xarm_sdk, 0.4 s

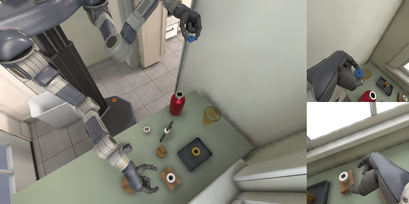R 697 -310 83, 68 44 -59, 54 -84 0, 35, tips 15 12 124, 15 81 125, 6 43 74, -10 41 66, -22 39 60. L 593 207 374, 43 -68 -60, -84 -54 0, 13, tips 15 -27 124, 15 -65 125, 6 -45 63, -10 -43 56, -22 -42 51. Camera 717 -346 736, -26 46 -85, 88 48 -1
right.set_servo_cartesian([697.1, -310.0, 83.2, -179.6, -53.9, 32.4])
right.set_gripper_position(310)
right.move_thumb(15.3, 12.3, 124.2)
right.move_index(15.0, 81.2, 125.3)
right.move_middle(6.2, 43.5, 74.2)
right.move_ring(-10.2, 40.5, 65.6)
right.move_little(-21.5, 38.8, 59.8)
left.set_servo_cartesian([593.0, 207.3, 373.6, 180.0, -53.2, -57.5])
left.set_gripper_position(116)
left.move_thumb(14.5, -26.9, 124.0)
left.move_index(14.9, -65.3, 125.1)
left.move_middle(6.4, -44.7, 63.1)
left.move_ring(-10.4, -42.9, 55.7)
left.move_little(-22.1, -42.2, 50.6)

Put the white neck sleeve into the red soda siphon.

right.set_servo_cartesian([709.5, -301.5, 74.4, -179.5, -53.9, 32.4])
right.set_gripper_position(312)
right.move_thumb(16.0, 12.2, 124.2)
right.move_index(14.9, 81.0, 125.4)
right.move_middle(6.2, 43.3, 73.8)
right.move_ring(-10.2, 40.5, 65.1)
right.move_little(-21.3, 38.7, 59.9)
left.set_servo_cartesian([592.9, 207.2, 373.7, 180.0, -53.2, -57.5])
left.set_gripper_position(2)
left.move_thumb(16.9, -47.4, 117.2)
left.move_index(18.0, -45.0, 118.0)
left.move_middle(6.4, -44.8, 63.0)
left.move_ring(-10.6, -43.2, 55.6)
left.move_little(-21.7, -42.2, 50.5)
